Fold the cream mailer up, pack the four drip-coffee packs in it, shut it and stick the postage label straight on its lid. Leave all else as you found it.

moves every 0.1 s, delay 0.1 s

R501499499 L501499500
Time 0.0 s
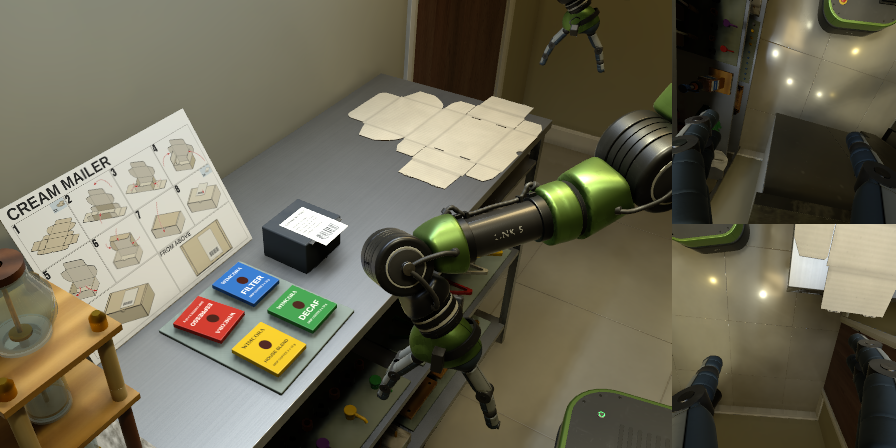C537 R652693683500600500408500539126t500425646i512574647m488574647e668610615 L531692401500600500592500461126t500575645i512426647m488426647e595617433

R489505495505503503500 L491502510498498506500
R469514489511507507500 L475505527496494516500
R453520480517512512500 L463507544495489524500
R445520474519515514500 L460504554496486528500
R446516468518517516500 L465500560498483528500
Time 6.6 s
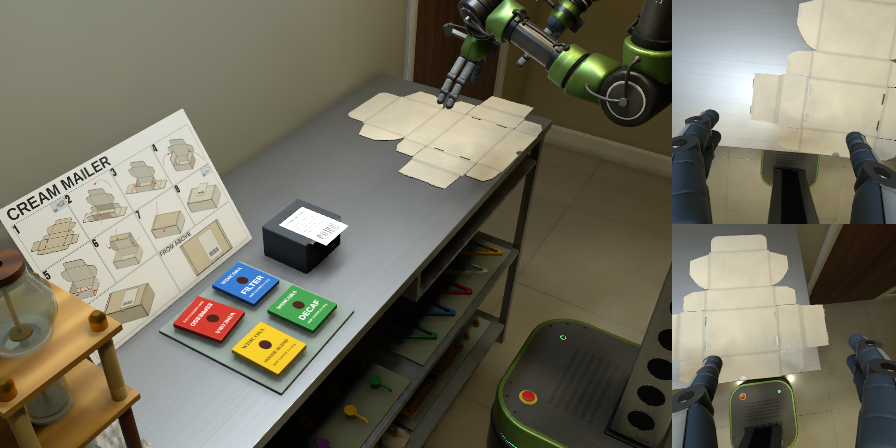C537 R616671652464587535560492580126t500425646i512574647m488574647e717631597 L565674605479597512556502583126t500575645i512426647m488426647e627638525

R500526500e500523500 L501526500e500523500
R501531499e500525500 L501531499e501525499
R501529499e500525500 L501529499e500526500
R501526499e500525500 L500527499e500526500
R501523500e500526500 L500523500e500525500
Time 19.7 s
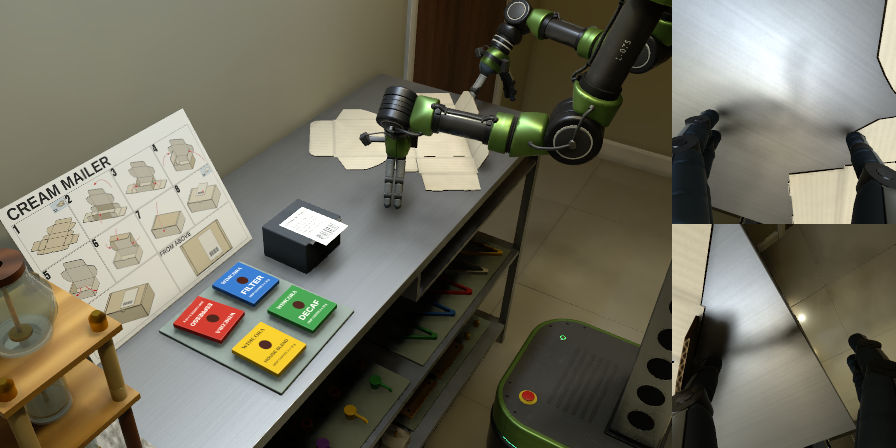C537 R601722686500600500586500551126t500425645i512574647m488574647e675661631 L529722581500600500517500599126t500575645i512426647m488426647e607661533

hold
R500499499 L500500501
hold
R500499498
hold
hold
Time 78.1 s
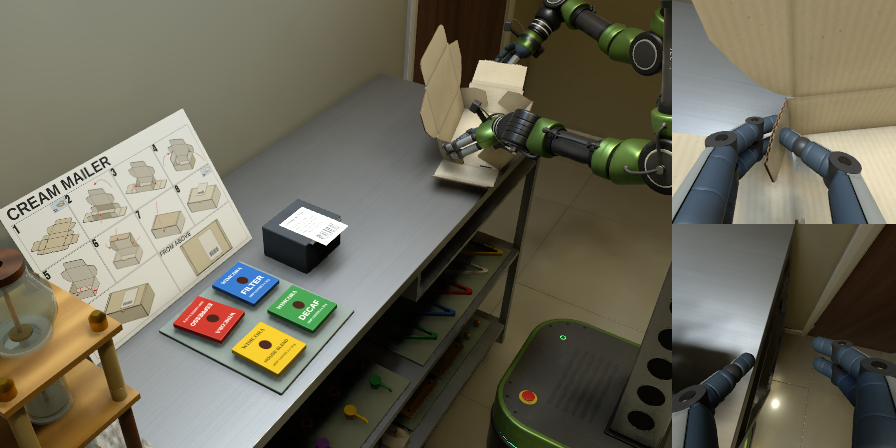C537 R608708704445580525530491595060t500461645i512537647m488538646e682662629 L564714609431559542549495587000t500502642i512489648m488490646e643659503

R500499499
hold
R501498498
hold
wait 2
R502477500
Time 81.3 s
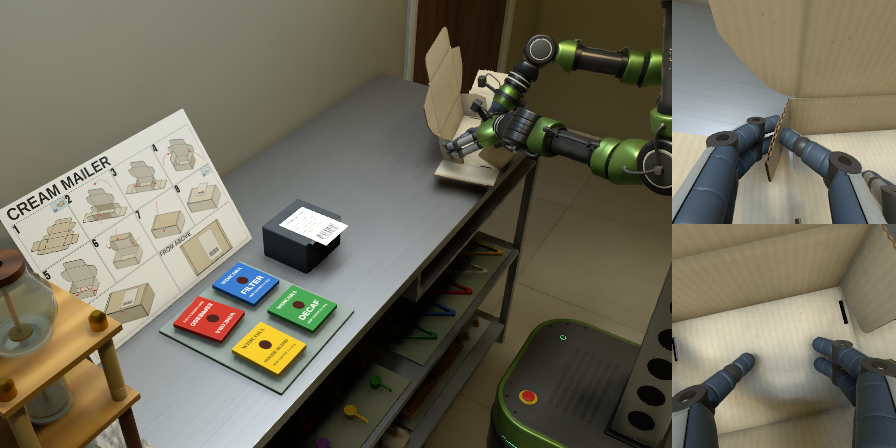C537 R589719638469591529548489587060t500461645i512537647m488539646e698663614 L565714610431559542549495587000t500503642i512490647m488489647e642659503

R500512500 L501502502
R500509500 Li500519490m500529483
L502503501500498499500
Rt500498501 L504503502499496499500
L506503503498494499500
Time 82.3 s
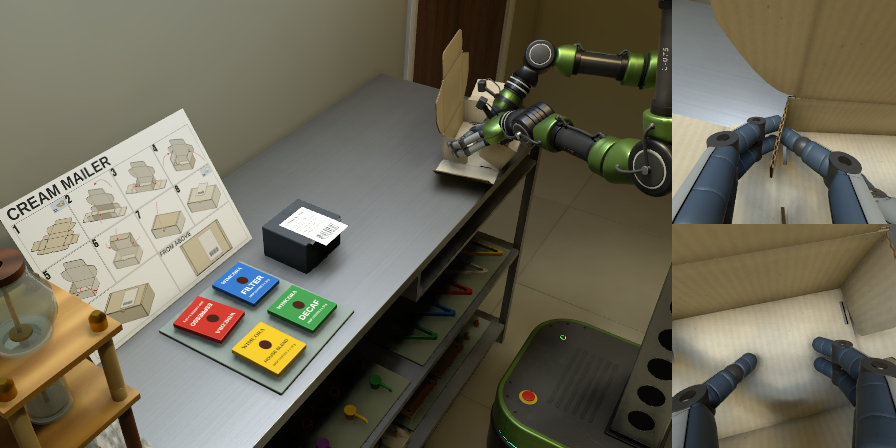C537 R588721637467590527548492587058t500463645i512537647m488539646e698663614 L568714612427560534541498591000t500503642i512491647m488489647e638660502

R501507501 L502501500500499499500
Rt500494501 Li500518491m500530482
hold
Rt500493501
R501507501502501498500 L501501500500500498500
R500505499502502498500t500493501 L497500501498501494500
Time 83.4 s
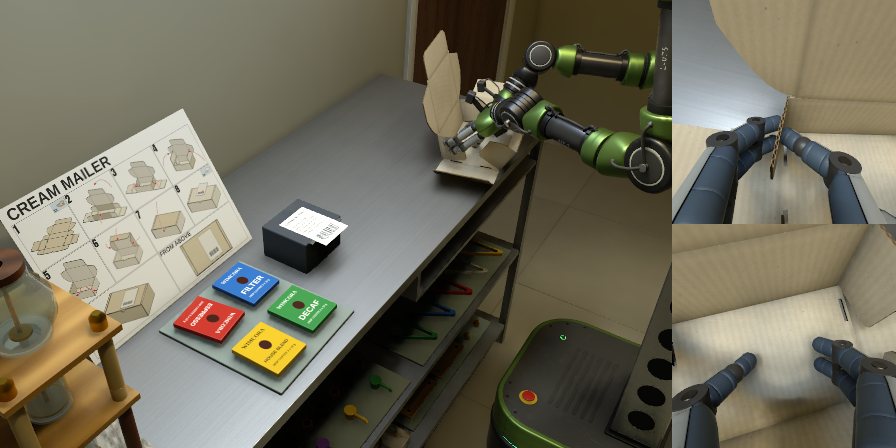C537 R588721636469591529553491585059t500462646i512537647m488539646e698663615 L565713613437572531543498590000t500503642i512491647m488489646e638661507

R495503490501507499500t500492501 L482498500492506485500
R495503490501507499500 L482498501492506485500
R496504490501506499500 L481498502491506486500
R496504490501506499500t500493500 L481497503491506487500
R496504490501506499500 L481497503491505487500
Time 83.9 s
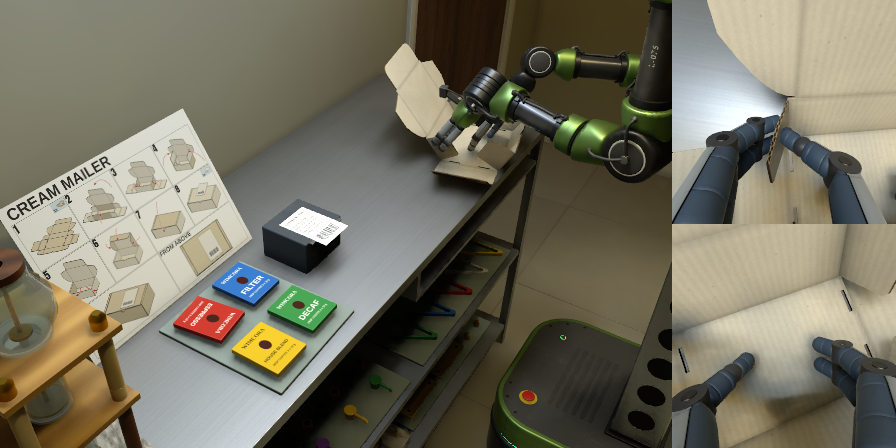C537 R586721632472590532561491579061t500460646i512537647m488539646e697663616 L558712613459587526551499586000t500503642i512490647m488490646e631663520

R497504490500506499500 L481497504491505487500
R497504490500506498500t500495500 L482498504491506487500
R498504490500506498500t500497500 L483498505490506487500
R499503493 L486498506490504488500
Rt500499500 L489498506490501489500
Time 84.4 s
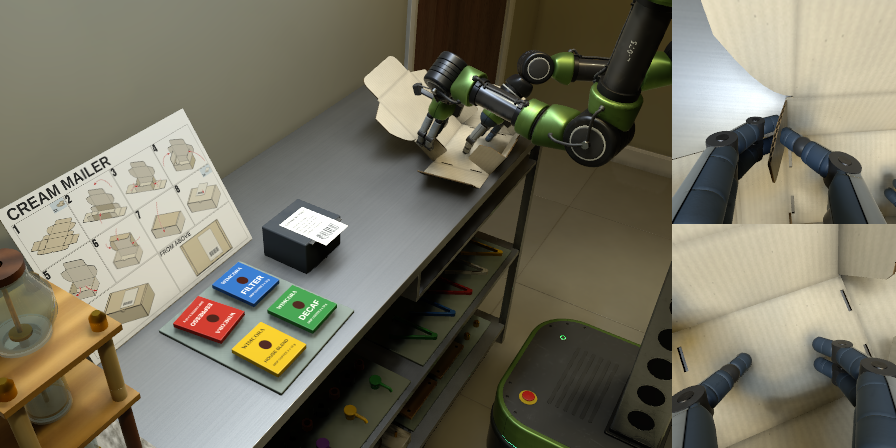C537 R583721628475591535568491572064t500457646i512537647m488539646e695663617 L551713614480597515559500581000t500503642i512490648m488490646e617663534

L493497505494500492500
Rt500502500
Rt500503500
Rt500504500 L500496501500500501500
Rt500504500
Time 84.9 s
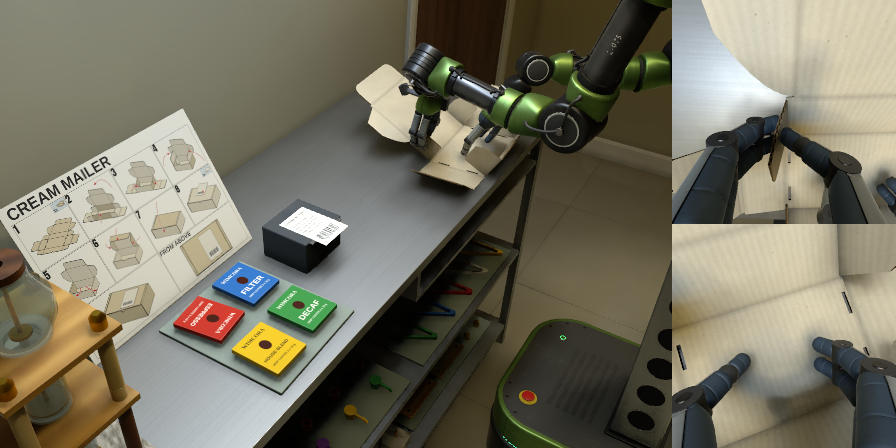C537 R583721628476591535570491571064t500456645i512537647m488539646e695663617 L548713615491599506560500580000t500503642i512490647m488490646e608660541

Rt500504500
Rt500505500 Lt500485492i500515494m500523488
L499498501500499500500t500495497i500505498m500508496
Rt500505500 L500498501500498499500t500501500i500499500m500499500
Rt500505500 L500498501498496498500t500502500i500498500m500498500
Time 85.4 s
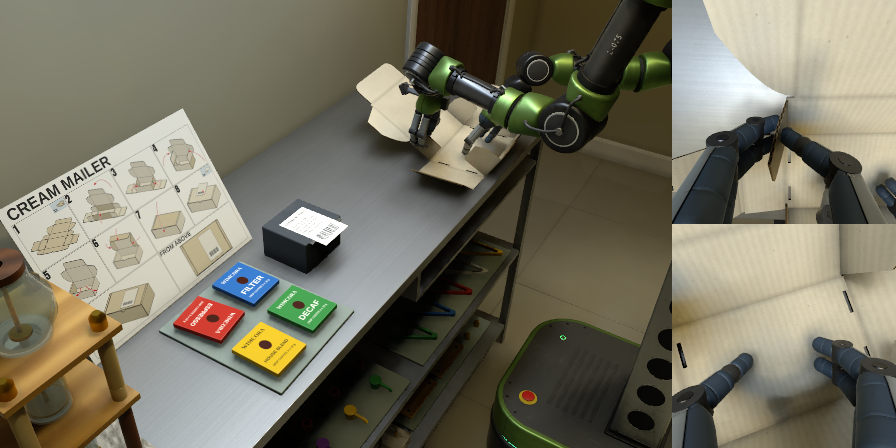C537 R583721627476591535570491571062t500459645i512537647m488539646e695663617 L548713615491599506560501580000t500504643i512489648m488489646e608660541

R503503499 L500498501497495497500t500502500i500497500m500497500
R502503498501502499500 L499499502496494496500t500503500i500496500m500497500
R501503497501504499500 L497500503495496496500t500516501i500488499m500488499
R499503495501505499500 L496500503496499497500t500523502i500485499m500484500
R499502494501505499500t500499501 L496500502498503498500t500519502m500488500
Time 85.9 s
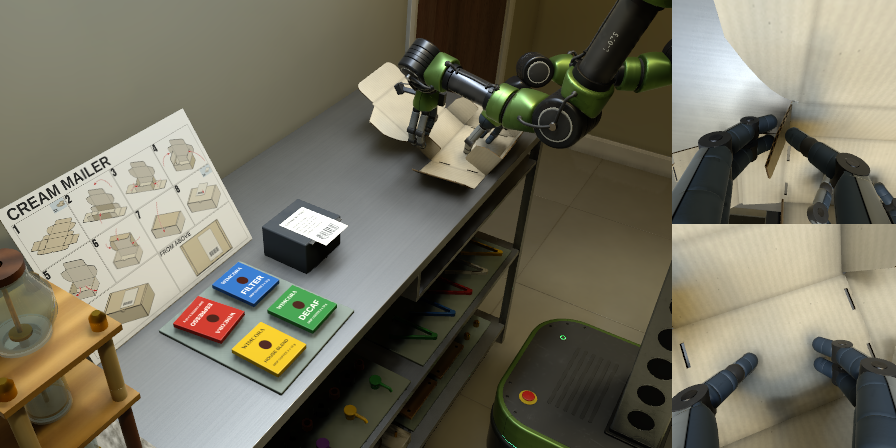C537 R583721627477590536572491569056t500464645i512537647m488539646e695663617 L547712616495600500554502584015t500514644i512482647m488482646e606659544

R499502494501505499500t500497501 L496500501500504499500
R499502494500505499500t500495502 L497500500500505500500
R499502496500504499500t500493501 L499500500500503500500
Rt500492501 L500499500500501500500
R501497499t500492501
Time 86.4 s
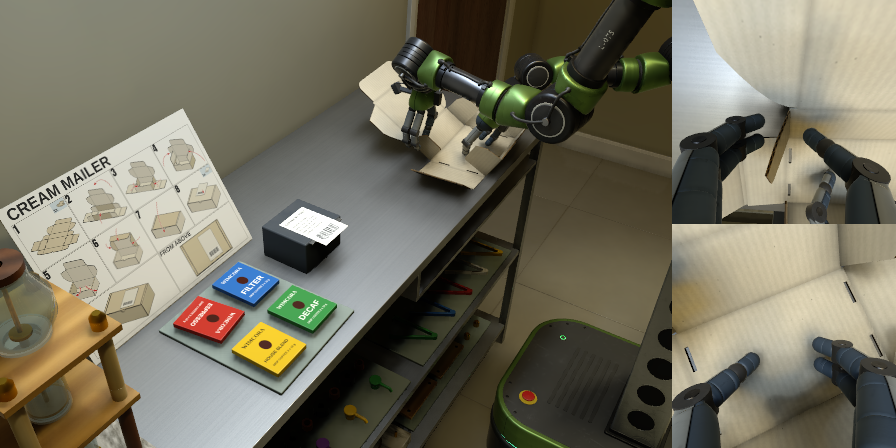C537 R582721625480591537576491564055t500465645i512537647m488539646e693663617 L545712617496600499559503581039t500529645i512472647m488472647e603658546

R503492500501499498500t500492501
R506490507501493499500
R509491513501487499500t500499500 L501499499
R512497517500483500500t500503499
R511502517500484500500
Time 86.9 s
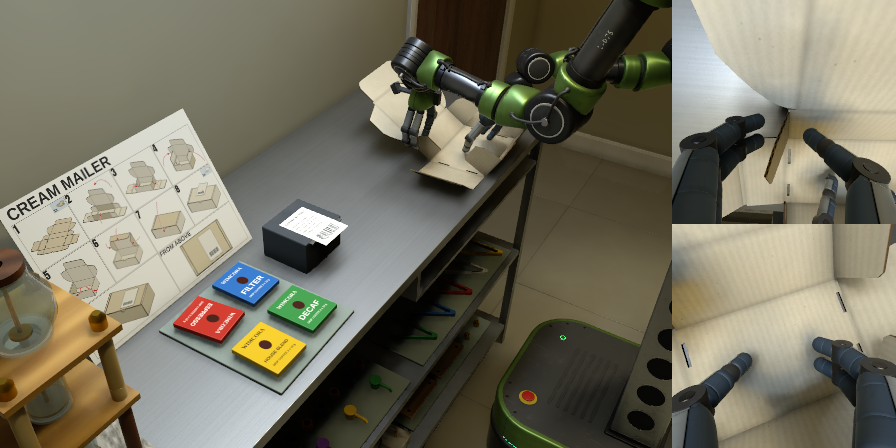C537 R584719628478591536570489571063t500458646i512537647m488539646e695663617 L545712617497600500558502581040t500529645i512472647m488472647e602658546

R508507511500489500500
R504511505
R501512501
R500510500
hold
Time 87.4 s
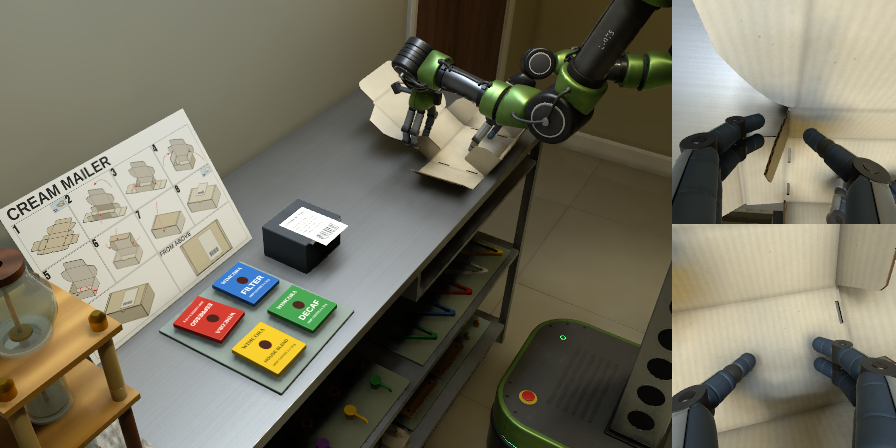C537 R586721631472591532560490579059t500462645i512537647m488539646e697663616 L545712617496600500558502581040t500529645i512472647m488472647e603658546

hold
Rt500498501
Rt500497502
hold
Rt500496502 L501500500500499500500t500496500i500505500m500504500
L505500500501495498500m500505500
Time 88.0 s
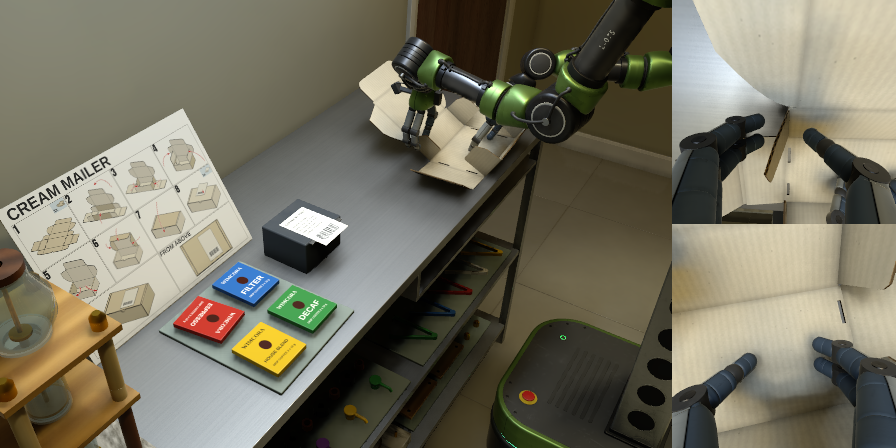C537 R586721631471591531560492580058t500463645i512537647m488539646e697663616 L546712617496600500558502581040t500529645i512472647m488472647e602658546

Rt500495502 L509499500501491497500t500496500i500506500m500505500
L508499500501492497500t500496500i500506500m500505500
Lt500496500i500506500m500505500
Rt500494501 Lt500496500i500506500m500505500
Lt500496500i500506500m500505500
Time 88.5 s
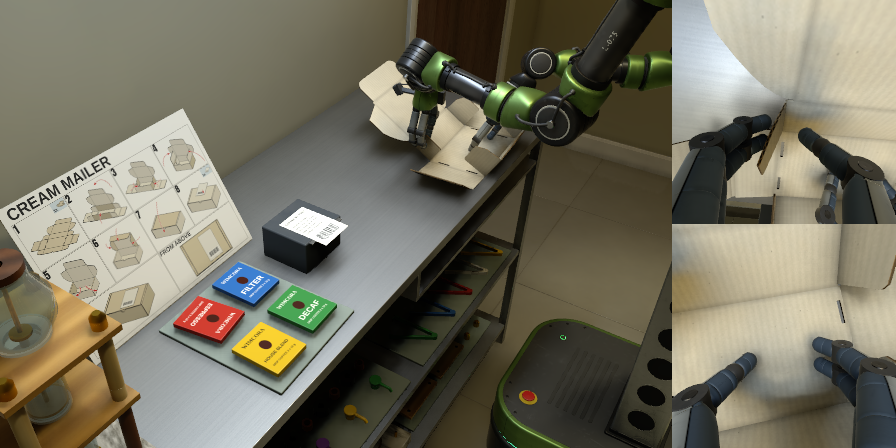C537 R586721631471591531560492580058t500463646i512537647m488539646e697663616 L548712617499600501551500586027t500523645i512480647m488479647e604659545

Lt500496500i500506500m500505500
Rt500494501 Lt500496500i500506500m500505500
Rt500493501 Lt500496500i500506500m500505500
Lt500496500i500506500m500505500
L500500500t500496500i500506499m500505500
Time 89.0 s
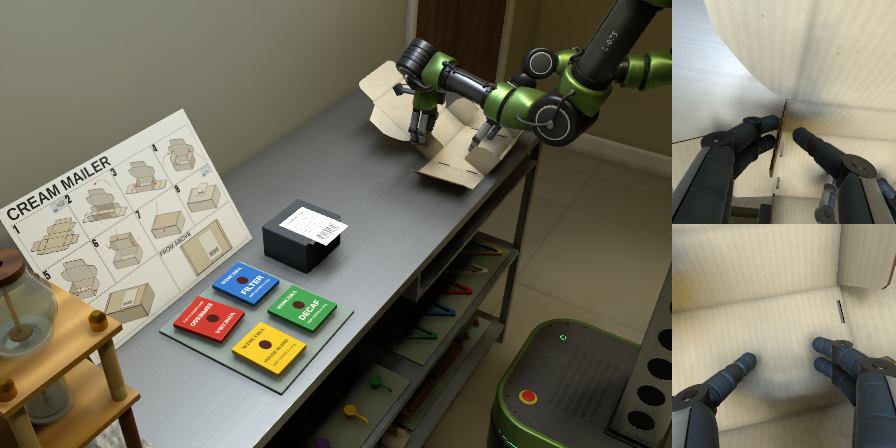C537 R586721631471591531560492580059t500462646i512537647m488539646e697663616 L548712617500600501551500586013t500517645i512488647m488486647e604659545

L501500500t500496500i500506499m500505500
Rt500493501 L504499497504500505500t500496501i500501500m500505500
L508498495508500511500t500496500m500505500
Rt500492501 L511497492511500516500t500495500i500499500m500505500
L513497492512500517500t500494500
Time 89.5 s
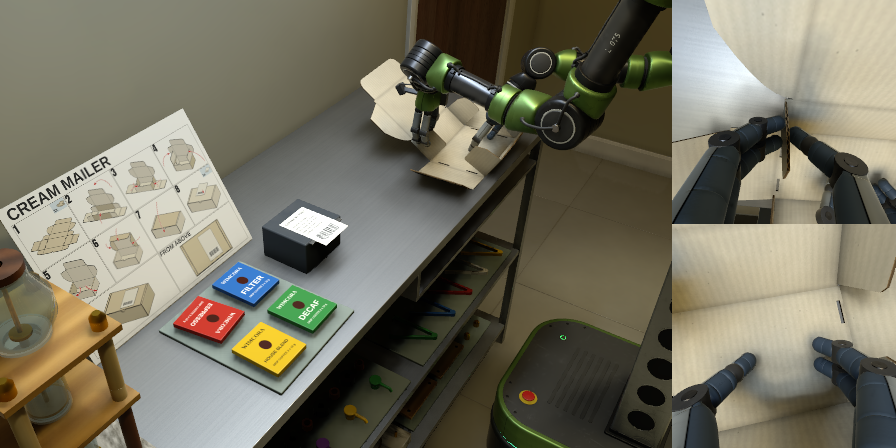C537 R586721631471591531560492580059t500462646i512537647m488539646e698663616 L549712616494600505551499586002t500512646i512492647m488492647e608660542

Rt500492500 L513498492512500517500t500490495i500509496m500508496
L513499492512501517500t500480488i500518491m500517490
L512500492512501517500t500473481i500524487m500525485
Rt500492501 L512501492512501517500t500474483m500524486
L513501493512501517500
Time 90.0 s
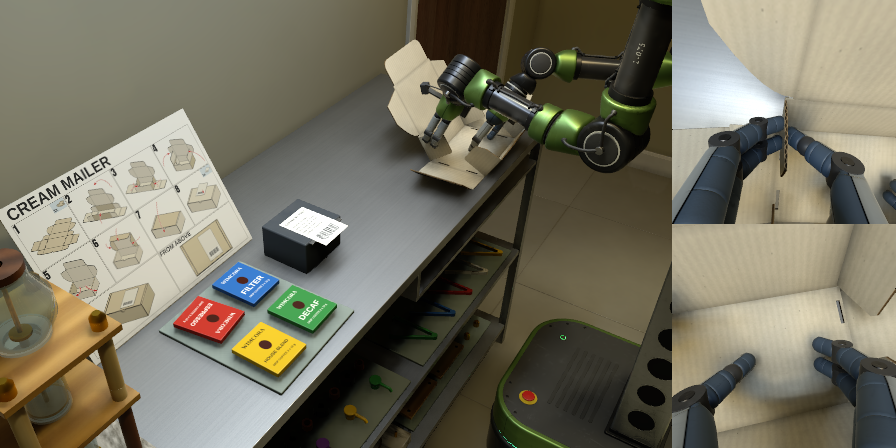C537 R586721631471591531560492580059t500462645i512537647m488539646e697663616 L554711613469592522552497585000t500508644i512493646m488494647e625663527

L513502493512501517500
Rt500491502 L513504493512501517500
L513505493512501517500
L513507493512501516500
L512507493511501515500
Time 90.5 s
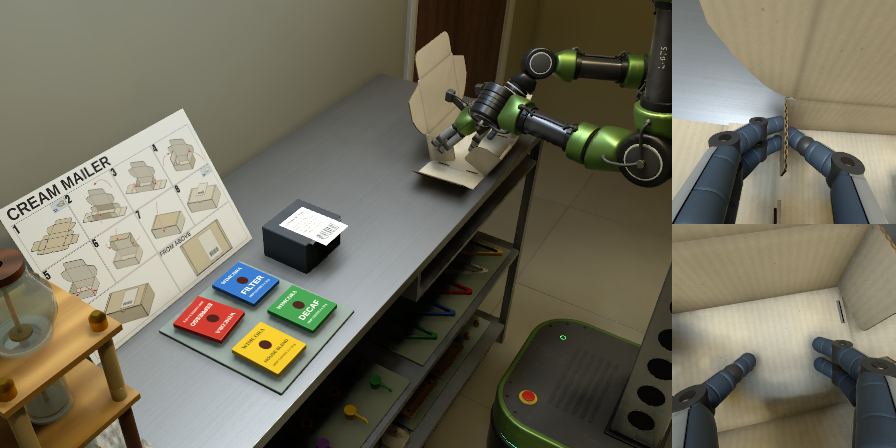C537 R586721631471591531560492580059t500462645i512537647m488539646e697663616 L558713611446575538554496584000t500508644i512494646m488494647e638662513

L509506495507501511500
Rt500490501
hold
hold
hold
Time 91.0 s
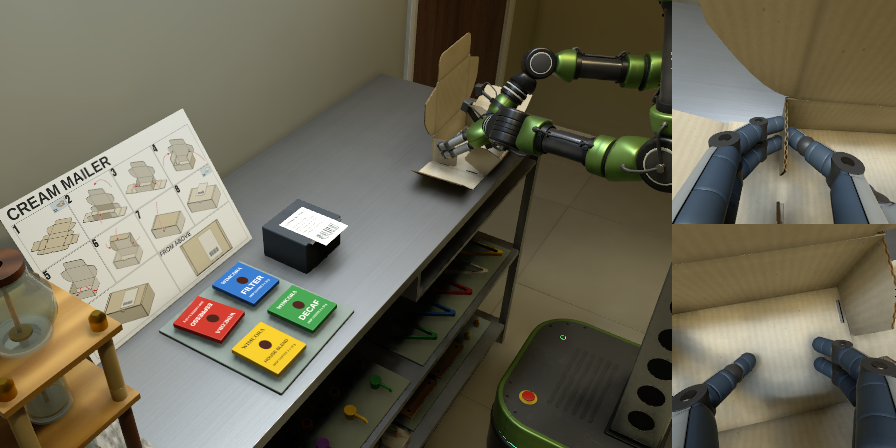C537 R586721631471591531560492580059t500462646i512537647m488539646e698663616 L561714609436562545555496583000t500508644i512494646m488494647e643660507

R503489502t500481500i500509500m500507500 L502501499
R506470504t500470498i500517500m500516500 L502502499i500522489m500525485
R509452503t500467496i500524500m500523500
R515448498501501500500t500479498i500522500m500522500
R527462487501503503500t500491501i500518500m500518500
R539480477502505505500t500497502i500513500m500512501
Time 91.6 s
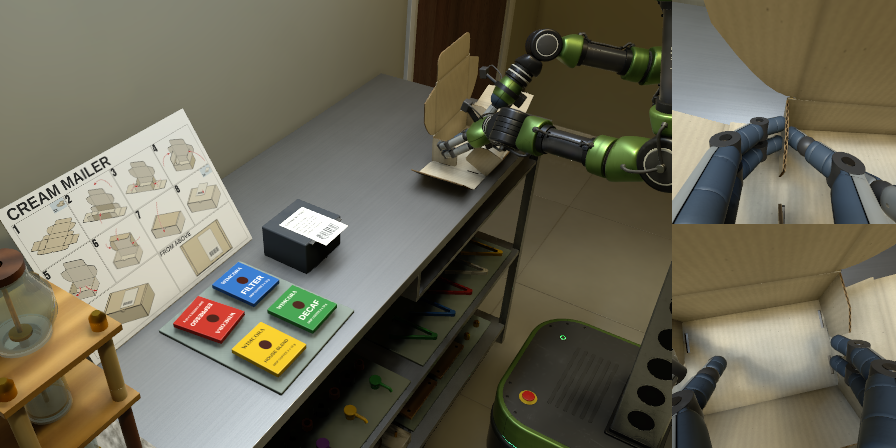C537 R589708632473591532560490579115t500427644i512560647m488559647e700663615 L561714609436562546556496583000t500508644i512494646m488494646e643660507

R548493469502506506500i500509499m500509499
R551499467502506507500
R551501467502506508500m500502499
R548505468502506507500m500501500
R535515475501505506500
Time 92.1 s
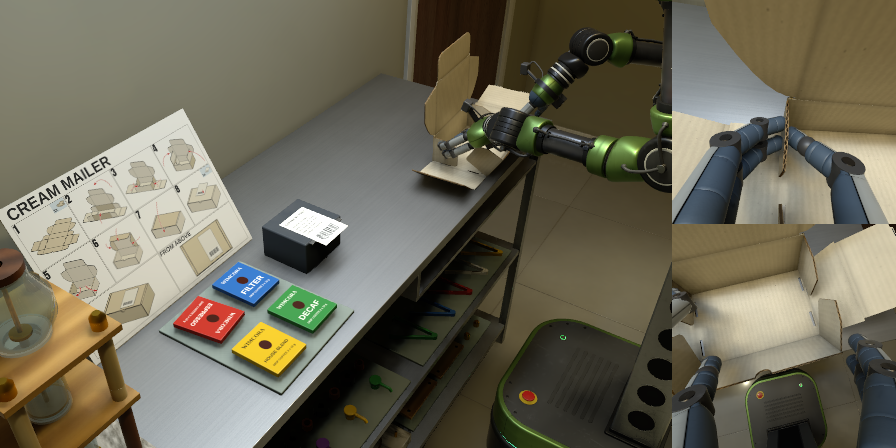C537 R608703620468587538568493573126t500424645i512574647m488573646e724656621 L561714609436562546556496583000t500508644i512494646m488494646e643660507

R520527484
R502531495
R489527503
R479515509
R475504513 L500503500501501499500
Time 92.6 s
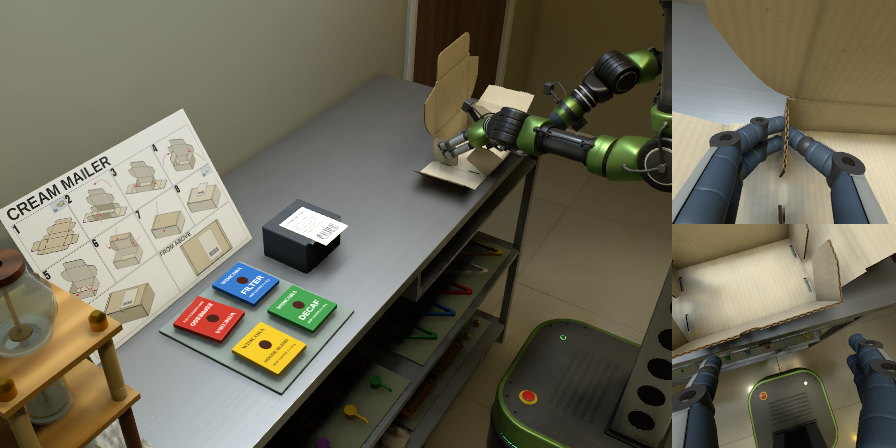C537 R616713614465585540571496570126t500424646i512574647m488574646e729653631 L561714609436562545556496583000t500508644i512494646m488494646e643660507

R475495513 L501503501503501502500
R478492511 L501504500504500506500
R485493508 L502504500507500510500
R494496505 L502504500508500513500
R500498503 L502504500509501514500
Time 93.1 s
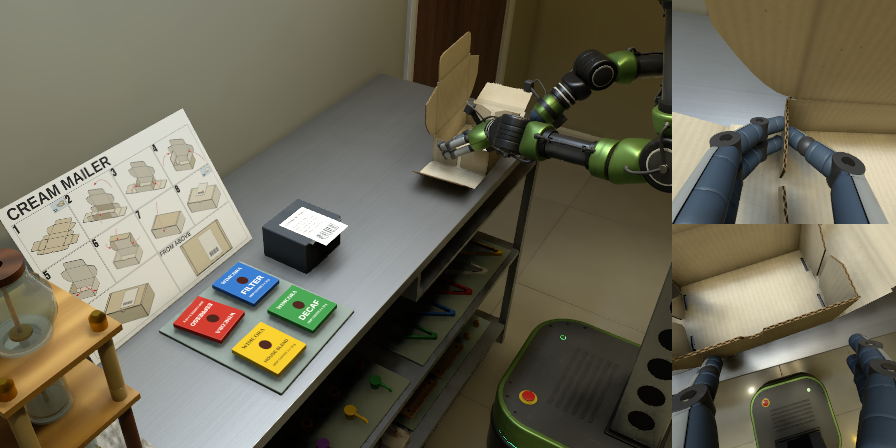C537 R606713619465585540571496570126t500425646i512574647m488574646e723657623 L561714609432555548556496583000t500508644i512494646m488494646e644659506

R502499503t500499499 L502504499508500514500t500475485i500521489
R503500503 L501504499507500512500
R503500503 L501505499505500509500
L501504499503500505500
L500504499502500503500
